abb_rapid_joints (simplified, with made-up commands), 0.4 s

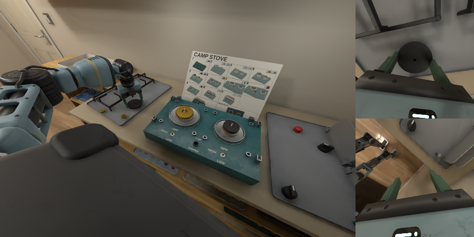R joints 121 71 -73 125 -72 108 -3, 366 -328 219, -1 1 -100, 87 -50 -1, 76. L joints 109 72 -96 75 -89 81 -111, 488 575 25, -1 1 -100, 92 -40 -1, 81. Torso joints 439. Base. Head 34 46. Camera 163 45 472, 58 38 -72, 55 -83 0
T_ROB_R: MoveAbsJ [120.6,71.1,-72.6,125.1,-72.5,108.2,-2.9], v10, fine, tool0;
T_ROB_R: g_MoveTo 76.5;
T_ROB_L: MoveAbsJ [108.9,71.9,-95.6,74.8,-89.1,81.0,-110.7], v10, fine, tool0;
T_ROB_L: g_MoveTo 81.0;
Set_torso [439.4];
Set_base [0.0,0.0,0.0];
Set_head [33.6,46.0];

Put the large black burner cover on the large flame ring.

T_ROB_R: MoveAbsJ [120.6,71.2,-72.6,125.1,-72.5,108.1,-3.0], v10, fine, tool0;
T_ROB_L: MoveAbsJ [112.4,68.5,-93.0,80.4,-89.9,87.1,-101.7], v200, fine, tool0;
T_ROB_L: g_MoveTo 68.5;
Set_base [0.1,-0.1,0.0];
